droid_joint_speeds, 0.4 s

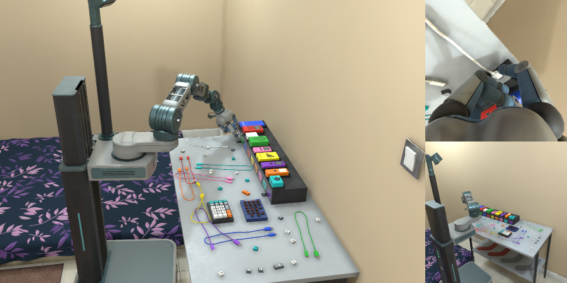R joints 0 -68 67 62 32 30 39, 582 460 41, 52 7 -85, 84 12 52, 0, tips 0 21 128, 19 0 158, 0 -19 96, -20 0 157. Torso joints 587. Base. Camera 322 -1707 1115, 6 89 -46, 100 -6 2

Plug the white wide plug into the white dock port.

[0.02, -0.10, -0.01, 0.07, 0.06, -0.02, 0.15, 1.00, 0.000, 0.000, 0.000, 0.000, 0.000, 0.000, 0.000, 0.000, 0.000, 0.000, 0.000, 0.000, 0.000, 0.000, 0.000, 0.000]
